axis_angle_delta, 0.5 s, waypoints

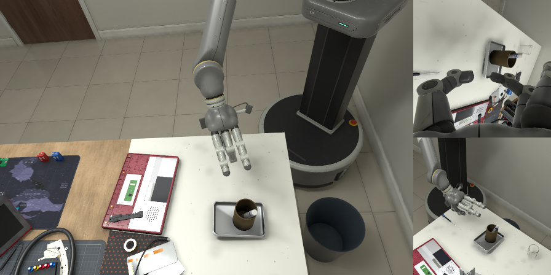R 743 106 128, 25 56 -79, 46 65 60, 32, tips 0 -29 158, 30 125 157, 0 27 160, -30 125 157. Camera 1093 479 927, -35 -49 -80, -72 68 -11

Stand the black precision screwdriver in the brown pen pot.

position: -6.3 -9.7 -3.4; rotation: -0.55 -0.21 0.81 41.5; gripper: 3.2; thumb: 0.0 0.0 0.0; index: 0.0 0.0 0.0; middle: 0.0 -0.1 0.0; ring: 0.0 -0.1 0.0
